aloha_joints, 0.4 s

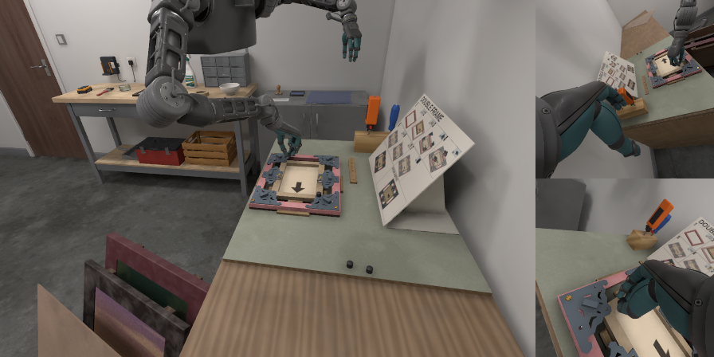R joints 26 48 -85 122 6 -48 44, 289 -52 917, 0 1 -100, 68 73 0, 7, tips 15 35 124, 24 56 126, 6 58 125, -10 43 56. L joints 61 106 -72 123 120 -50 -51, 376 399 1196, 1 0 -100, -57 82 -1, 80, tips 14 0 125, 23 -94 126, 6 -94 125, -10 -40 66. Torso joints 551. Base. Camera 691 -943 1392, -42 75 -52, 88 47 -5
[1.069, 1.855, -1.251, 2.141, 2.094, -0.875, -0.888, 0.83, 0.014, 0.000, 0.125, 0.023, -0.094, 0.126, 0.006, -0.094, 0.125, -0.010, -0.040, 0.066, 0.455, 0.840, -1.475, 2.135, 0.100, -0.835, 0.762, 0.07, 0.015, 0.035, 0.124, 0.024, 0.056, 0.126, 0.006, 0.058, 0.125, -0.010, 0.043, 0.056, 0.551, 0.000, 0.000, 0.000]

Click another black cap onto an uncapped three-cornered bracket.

[1.069, 1.855, -1.250, 2.141, 2.093, -0.874, -0.887, 0.83, 0.014, 0.000, 0.125, 0.023, -0.095, 0.126, 0.006, -0.094, 0.125, -0.010, -0.040, 0.065, 0.390, 0.834, -1.473, 2.139, 0.011, -0.855, 0.813, 0.00, 0.016, 0.044, 0.121, 0.023, 0.051, 0.124, 0.006, 0.054, 0.123, -0.010, 0.043, 0.057, 0.551, 0.000, 0.000, 0.000]
